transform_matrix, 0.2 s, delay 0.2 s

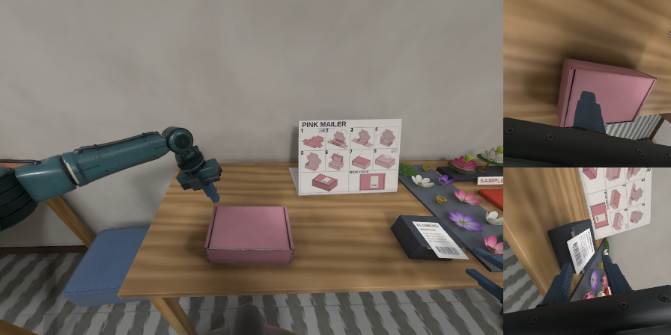R 323 -525 125, 92 -7 -39, 39 -1 92, 46. L 523 103 146, -2 -34 -94, -3 -94 34, 0. Base. Camera 116 -1 562, 80 -1 -60, -2 -100 0
right matrix: 0.070 0.386 0.920 0.323 0.997 -0.014 -0.070 -0.525 -0.014 0.922 -0.386 0.125; gripper: 0.046
left matrix: 0.999 -0.031 -0.024 0.523 -0.037 -0.940 -0.339 0.103 -0.012 0.340 -0.940 0.146; gripper: 0.000
base: 0.000 0.000 0.000

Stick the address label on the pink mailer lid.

right matrix: 0.072 0.387 0.919 0.361 0.997 -0.014 -0.072 -0.534 -0.015 0.922 -0.387 0.097
left matrix: 0.999 -0.031 -0.024 0.523 -0.037 -0.940 -0.339 0.103 -0.012 0.340 -0.941 0.146
